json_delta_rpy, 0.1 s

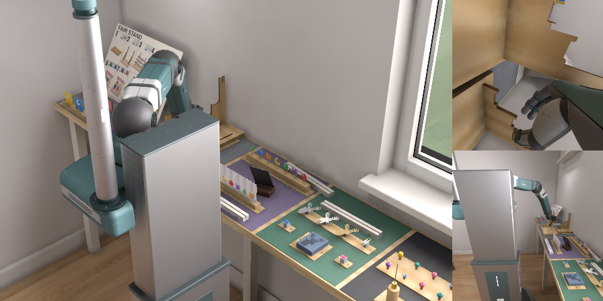R 511 -610 925, -2 -90 -44, 100 -2 0, 30, tips 15 24 124, 21 69 125, 4 70 126. Base. Camera -1272 880 2245, 63 -56 -54, -67 -74 -1

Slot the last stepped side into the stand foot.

{"arm": {"position": {"x": -0.2, "y": -8.0, "z": -1.6}, "rotation": {"roll": -1.8, "pitch": 0.3, "yaw": 0.0}}}
